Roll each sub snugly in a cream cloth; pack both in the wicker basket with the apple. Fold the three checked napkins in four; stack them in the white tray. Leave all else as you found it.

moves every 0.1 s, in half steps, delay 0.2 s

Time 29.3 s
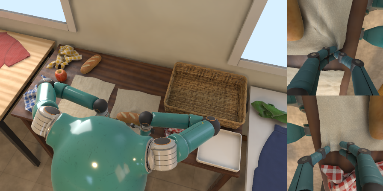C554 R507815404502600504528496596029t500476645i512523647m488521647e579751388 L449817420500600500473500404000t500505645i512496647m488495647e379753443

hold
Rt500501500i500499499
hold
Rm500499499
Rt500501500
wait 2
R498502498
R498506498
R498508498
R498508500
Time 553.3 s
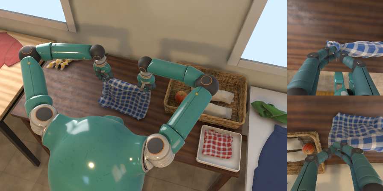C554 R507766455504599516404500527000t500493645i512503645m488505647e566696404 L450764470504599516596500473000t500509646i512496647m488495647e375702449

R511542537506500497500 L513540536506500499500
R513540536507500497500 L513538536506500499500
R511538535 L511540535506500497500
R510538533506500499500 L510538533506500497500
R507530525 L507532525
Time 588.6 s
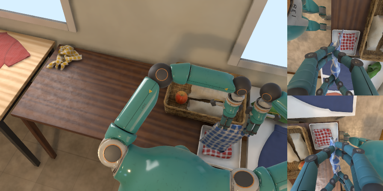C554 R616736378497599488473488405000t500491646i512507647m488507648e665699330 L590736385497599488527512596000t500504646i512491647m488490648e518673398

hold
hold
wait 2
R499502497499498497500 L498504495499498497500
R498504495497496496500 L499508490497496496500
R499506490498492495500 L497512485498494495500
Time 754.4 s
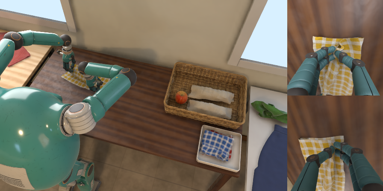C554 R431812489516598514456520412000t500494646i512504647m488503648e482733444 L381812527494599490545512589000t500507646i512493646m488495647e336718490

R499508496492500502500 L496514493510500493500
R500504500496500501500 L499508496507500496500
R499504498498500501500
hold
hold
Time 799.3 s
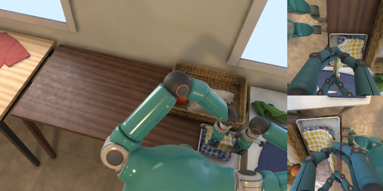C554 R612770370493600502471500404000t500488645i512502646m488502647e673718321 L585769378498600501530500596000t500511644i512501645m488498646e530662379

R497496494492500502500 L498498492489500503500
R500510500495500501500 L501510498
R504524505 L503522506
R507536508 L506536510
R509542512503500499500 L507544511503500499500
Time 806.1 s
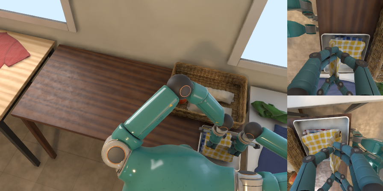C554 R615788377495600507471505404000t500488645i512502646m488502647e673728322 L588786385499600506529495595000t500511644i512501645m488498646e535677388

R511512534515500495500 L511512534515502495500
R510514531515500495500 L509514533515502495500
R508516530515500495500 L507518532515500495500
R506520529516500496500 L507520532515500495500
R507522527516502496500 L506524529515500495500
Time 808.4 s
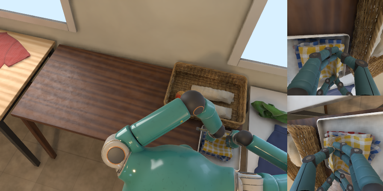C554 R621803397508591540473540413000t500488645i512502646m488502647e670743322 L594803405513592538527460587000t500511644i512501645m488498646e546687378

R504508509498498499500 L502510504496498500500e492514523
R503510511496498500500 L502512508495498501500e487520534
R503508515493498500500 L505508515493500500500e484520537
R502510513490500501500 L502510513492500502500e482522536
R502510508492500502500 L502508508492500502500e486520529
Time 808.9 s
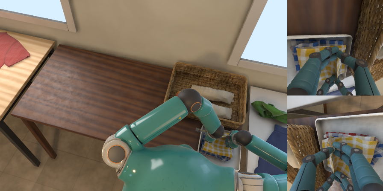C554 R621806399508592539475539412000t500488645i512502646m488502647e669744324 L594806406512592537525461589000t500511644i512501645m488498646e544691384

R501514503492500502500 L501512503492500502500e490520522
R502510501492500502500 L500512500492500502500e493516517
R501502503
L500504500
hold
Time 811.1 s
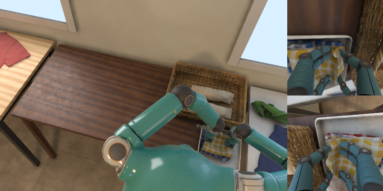C554 R622809403506595530474531408024t500479645i512520647m488520646e668746329 L595809410510595529526469592024t500521646i512480647m488480647e540697392

R501498503 L501498503
R502494504 L501494503
R501488505 L501488505
R501482505 L501482505
R501476503 L502476504498500499500
R500472500497500501500 L499470502497500501500
R501466498492500502500 L498464499495500501500
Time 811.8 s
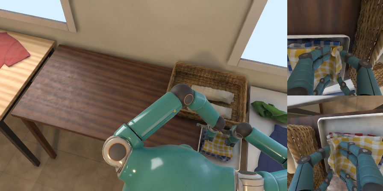C554 R622807404506595531474531408024t500479645i512520647m488520646e668745329 L595807411510595529526469592024t500521646i512480647m488480647e539696393

R499458497490500501500 L499458495492500502500
R499450495492500502500 L500452493489500503500
R498446492492500502500 L498448492491500504500
R499452490492500502500 L498452492492500502500
R498464492495500501500 L498462492495500501500
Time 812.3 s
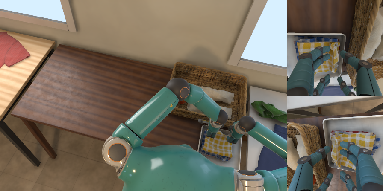C554 R622798403505597526474526407024t500479645i512520647m488520646e669739332 L595798410509596524526474593025t500521646i512480647m488480647e534690396

R498480496 L499480495
R500494500497500501500
hold
R500500500500500500500
R500500500
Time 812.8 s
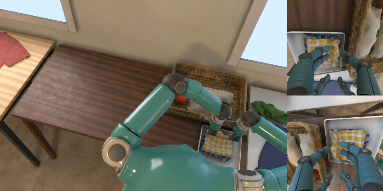C554 R621789401503598521474521406024t500479645i512520647m488520646e670735333 L595788408508598520526479594025t500521646i512480647m488480647e531686397

L500502500
R503510499497500501500 L502512501496500500500
R504522500492500502500 L503522499492498502500
R506534501487500502500 L504534500488498505500
R506540501485498503500 L507540500485500505500
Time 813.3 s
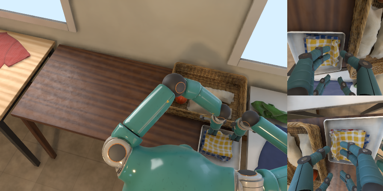C554 R622789401503598520474520406024t500479645i512520647m488520646e670735333 L595789408508598518526480594025t500521646i512480647m488480647e531687398

R504544500484498504500 L507542500482500503500
R503540502484500504500 L504540500485500503500
R502538501489500503500 L502538501490500501500
R502536501495500501500 L502534501495500501500
R500534500 L502532501
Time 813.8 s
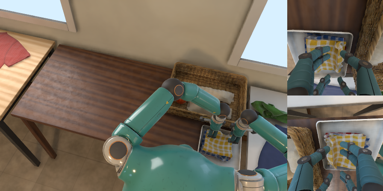C554 R623800401499600506474506404024t500479645i512520647m488520646e667740336 L596800408504600505526494596025t500521646i512480647m488480647e532700402

R500530500 L500530500
R500524500 L500526500
R500518500498500499500 L500522500499500497500
R500514500 L500518500498500496500
R500512500498500496500 L499514502497500498500
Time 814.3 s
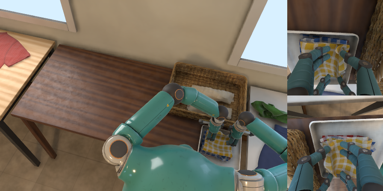C554 R623808401499600504474503404024t500479645i512520647m488520646e666744337 L596808408503600503526497596025t500521646i512480647m488480647e533708402

R500510500 L500510500
L501508498498500499500
L500504500
hold
hold
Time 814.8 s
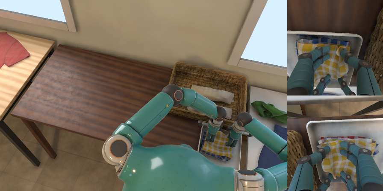C554 R623811401500600502474502403024t500478645i512520647m488520646e665746338 L596812408505600500526498597024t500521646i512480647m488480647e532711403

hold
R500504500 L500502500
L500504500
R500504500
hold
L500502500
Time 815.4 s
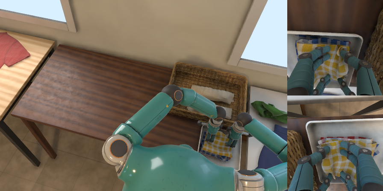C554 R623811401500600502474502403024t500478645i512520647m488520646e665746338 L596812408505600500526498597024t500521646i512480647m488480647e532711403

Lt500500499
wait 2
R499500502t500497500i500503499m500504500 L501500503t500509500i500491499m500492500
Lt500511500i500490499
Ri500503500 L502500504t500511500i500489499
R501500503 L501500505i500496500
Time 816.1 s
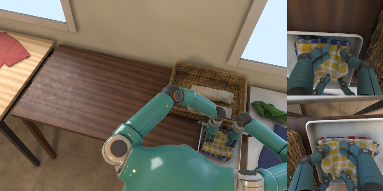C554 R623812401500600502474502403027t500477645i512521646m488521646e665746338 L596812408505600500526498597031t500524645i512477646m488477647e532712403

Lt500500501i500500501
L500500504t500497500i500502500m500503499
R502500501 L501500505t500490498i500506499m500508498
Lt500485496i500511498m500513497
L501500503t500488497i500509498m500510498
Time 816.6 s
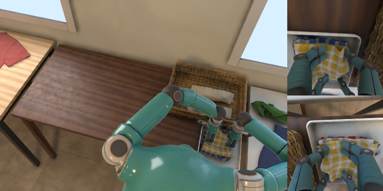C554 R623812401500600502474502403031t500476645i512524647m488524647e665746338 L597812410505600500526498597041t500530645i512471646m488473646e532712403

Lt500495500i500506500m500505500
Lm500502501
Lt500502502i500500501m500500501
hold
Lm500500501
Lt500502501
R499500502 Li500499501m500499501
hold
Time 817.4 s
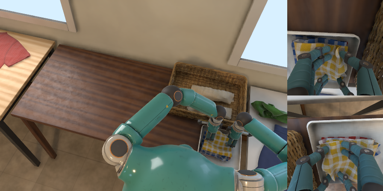C554 R623812402500600502474502403031t500476645i512524647m488524647e665746338 L597812410505600500526498597021t500520644i512480646m488484646e532713403

R500498500 L500498500
R500496500 L500496500
R500492500 L500494500
R500492500 L501492498
R500488500 L501490498501500498500
R500486500 L499486497t500504501i500497500m500493500
R500480500501500498500 L498480499503500499500t500508501i500493500m500489500
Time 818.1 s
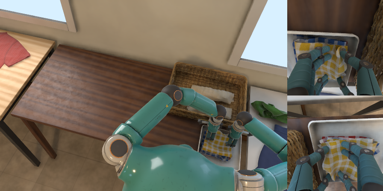C554 R623810402500600502474502403031t500476645i512524647m488524647e665745339 L597811410505600500526498597023t500521645i512479646m488483646e532712403

R501476498503500499500 L498474499
R499470497505500499500 L499470495503500499500
R499466495505500499500 L498464492505500499500
R498456492505500499500 L497456489507500500500
R496448486505500499500 L496448486505500499500
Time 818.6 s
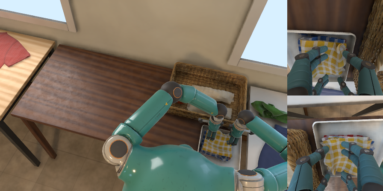C554 R623805401501600504474504404031t500476645i512524647m488524647e666742338 L597805409506600502526496596038t500528646i512473647m488473646e531706403

R496442484505500499500 L495440481505500499500
R495440481505500499500 L494436478505500499500
R495448481505500499500 L495444481505500499500
R496460486 L495460485
R499478495 L498478492502500501500
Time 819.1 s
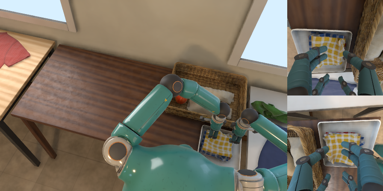C554 R622792399503600509474510404031t500476645i512524647m488524647e669735335 L596792406508599508526490596040t500529646i512472647m488472646e529691401

R500492500500500500500
R500500500
hold
hold
L498510496496500500500
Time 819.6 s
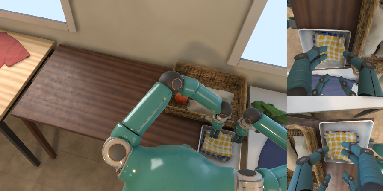C554 R622785396503599512474512404031t500476645i512524647m488524647e670732334 L595785403508599510526488596040t500529646i512472647m488472646e528686399

L497522494490500501500
L496536491485500505500
L494544487482500508500
L494546487478500506500
L496542491479500504500
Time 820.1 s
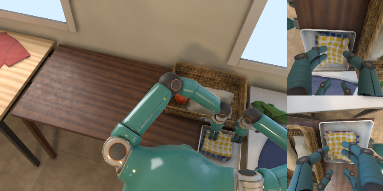C554 R622785396503599511474512404031t500476645i512524647m488524647e670732334 L594790401505600502526496596040t500529646i512472647m488472646e528690402

L498540496481500505500
L501538498485500505500
L502538501
L501534503
L500528504
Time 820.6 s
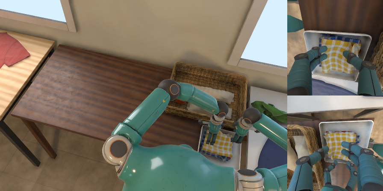C554 R622785396503599511474512404031t500476645i512524647m488524647e670732334 L593802399500599486526514596040t500529646i512472647m488472646e528705405

L501520505
L502512508
L505508512
L505506515
L504506514
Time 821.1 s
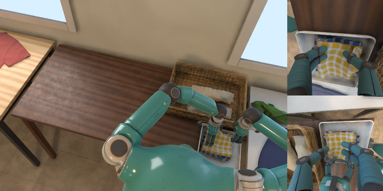C554 R622785396503599512474512404031t500476645i512524647m488524647e670732334 L594807401500599486526514596040t500529646i512472647m488472646e529711405

L503504515
L504504514
L505504515
L505504515
L503504511
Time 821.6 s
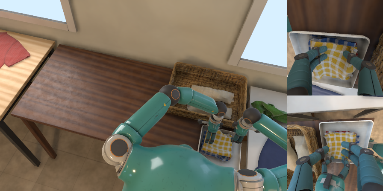C554 R622785396503599511474512404031t500476645i512524647m488524647e670732334 L594809405500599486526514596040t500529646i512472647m488472646e530714405

L502502508
hold
hold
hold
hold
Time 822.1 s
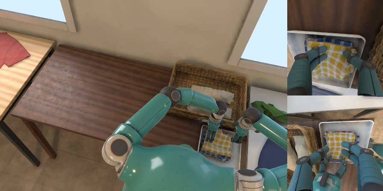C554 R622785396503599511474512404031t500476645i512524647m488524647e670732334 L595809407501599486526514596040t500529646i512472647m488472646e530716405

L499496502
L501490503
L502482501
L500478500
L498474499503500499500
L496466495508500498500
L496458491514500496500
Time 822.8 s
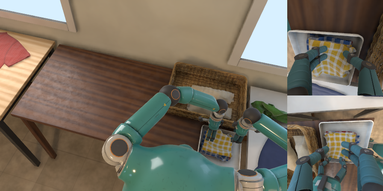C554 R622785396503599512474512404031t500476645i512524647m488524647e670732334 L595806407501599486526513596040t500529646i512472647m488472646e530714405

L492448486516500496500
L490444481516500496500e495416485
L491448483514500496500
L494460487508500498500
L495480493
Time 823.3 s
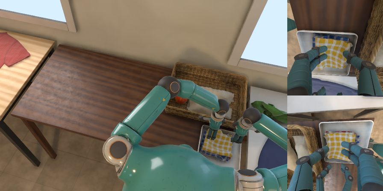C554 R622785396503599511474512404031t500476645i512524647m488524647e670732334 L594794405504600498526501597040t500529646i512472647m488472646e528697404

L499494497502500501500
L500500500
L500500500500500500500
hold
R500498500t500495500i500504500m500504500 L500498500t500504500i500496500m500496500
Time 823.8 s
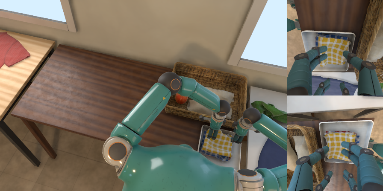C554 R622785396503599511474512404031t500476645i512524647m488524647e670732334 L593789403505600502526496596040t500529646i512472647m488472646e528690402

R501488498499502502500t500487500i500513500m500513500 L498488499499502502500t500513500i500488500m500488500
R500478496496506502500t500479500i500521500m500521500 L495476497499506502500t500520500i500480500m500480500
R501464494495510501500t500475500i500526500m500526500 L490462494499510502500t500526500i500474500m500474500
R502454492492512502500t500475500i500528500m500528500 L486452492498512503500t500529500i500473500m500473500
R503452490491514504500t500472500i500527500m500524500 L485448494500514504500t500529499i500471499m500471499
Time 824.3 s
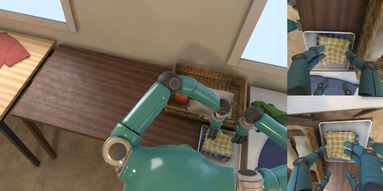C554 R622783396503599511473511404045t500468645i512530647m488530647e670730334 L593787403505600502527497596053t500536646i512466647m488466647e527689402

R503456488489514503500t500478501i500521500m500522500 L484452495500514504500t500518499i500480499m500480499
R503460488492514502500t500485500i500514499m500516499 L485458498497514505500
R503466490492514502500i500508499 L484462500497514505500t500503500i500497500m500497500
R506470490495514501500t500496499 L485466503499516502500
R506472490497516501500t500498499 L482468503500518500500t500501500
